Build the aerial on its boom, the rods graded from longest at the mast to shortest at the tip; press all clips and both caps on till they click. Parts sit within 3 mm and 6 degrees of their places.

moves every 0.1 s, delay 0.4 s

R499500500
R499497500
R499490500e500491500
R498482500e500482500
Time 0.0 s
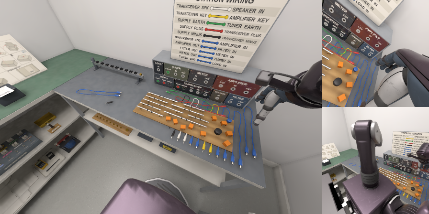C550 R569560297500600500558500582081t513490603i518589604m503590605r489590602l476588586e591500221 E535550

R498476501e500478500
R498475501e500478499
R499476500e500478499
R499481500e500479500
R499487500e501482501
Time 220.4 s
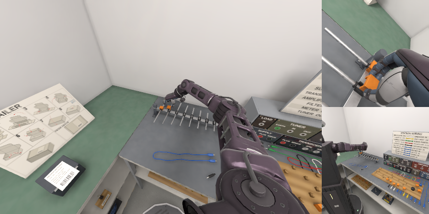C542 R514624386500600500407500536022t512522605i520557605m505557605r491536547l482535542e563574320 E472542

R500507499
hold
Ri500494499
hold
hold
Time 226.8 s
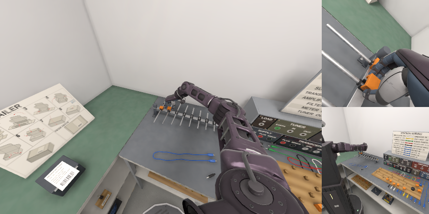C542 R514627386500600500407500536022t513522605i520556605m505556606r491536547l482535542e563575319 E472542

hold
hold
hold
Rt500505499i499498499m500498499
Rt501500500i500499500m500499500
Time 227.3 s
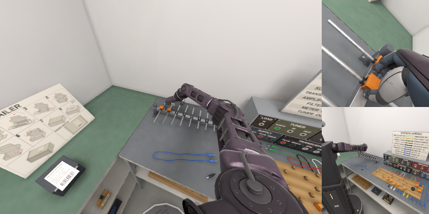C542 R514629386500600500407500536022t513522605i520556605m505556606r491536547l482535542e563576319 E472542

Rt500498500i500502500m500502500
Rt500496500i500504500m500504500
Rt500496500i500504500m500505500
Rt500498500m500504500r500500501l500500501
Rr500499503l500499503
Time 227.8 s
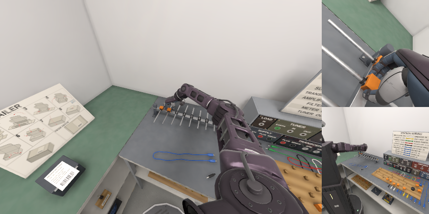C542 R514630386500600500407500536024t513520605i520557605m505557606r491536547l482535542e563576319 E472542

Rm500500499r500498506l501498505
R500494498r500500504l500499503
R500487498r500500502l501498503
R500485499r500500502l500499502
R500490499
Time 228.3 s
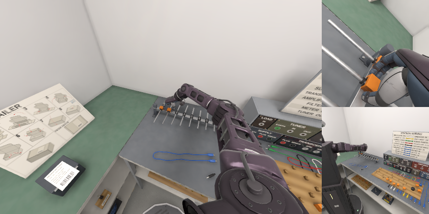C542 R514629386500600500407500536032t513517605i520561605m505562606r492535549l482534544e563576319 E472542

R499495499r500500502l500500501
Rr500500502l501500501
hold
Rt500506500i500495500m500495500l500500501
hold
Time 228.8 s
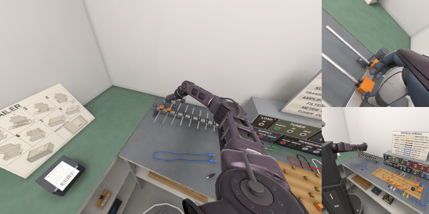C542 R514625385500600500407500536032t513517605i520561605m505561605r492534554l482532549e564575319 E472542

Rt500506500i500495500m500495500
Rt500505500i500495500m500495500
Rt500505500i500495500m500495500
Rt500505500i500494500m500495500
Rt500505500i500494500m500495500
Rt500505500i500494500m500495500
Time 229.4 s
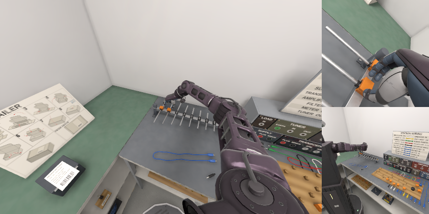C542 R514625386500600500407500536021t513523605i520556605m505557605r492534555l482532550e564574319 E472542

Rt499505500i500494500m500495500
Rt499506500i500494500m500495500
R500500498t500506500m500495500
R500502498t501505498i499496499m500498499
R500504499t501508497i499496498m500496498r500500498l501501498
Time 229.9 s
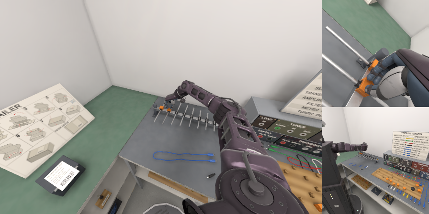C542 R514625386500600500407500536006t513530605i520548606m505549605r492534555l482532550e564574319 E472542

R499505499t500504498i499497499m500497499
R499507499t501507498i499497499m499496499r500500498
R499509499t501510497i498495498m499495498r500500498l500500498
R499512499r500500498
R499515500i499496498m500496498r500500498l500500498
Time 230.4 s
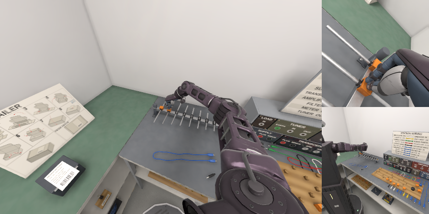C542 R514625386500600500407500536000t513536604i520542605m506544605r492534555l482533550e564575319 E472542

R499517500t502509497r500500498l500500498
Rr500500498
Rr500500498l500501498
Rr500501498
hold
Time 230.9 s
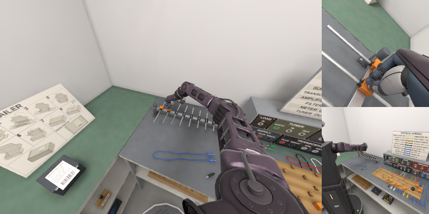C542 R514626387499600501407499536000t512536605i520541605m505542605r492534552l482533546e563576321 E472542

R498514501r500501499l500501499
R498505500r500501499
R499493499
R503481493500503500500
R509473484501508500500
R515479475501511500500t501502498i500502500m500502499r500499501l500500501e537483482
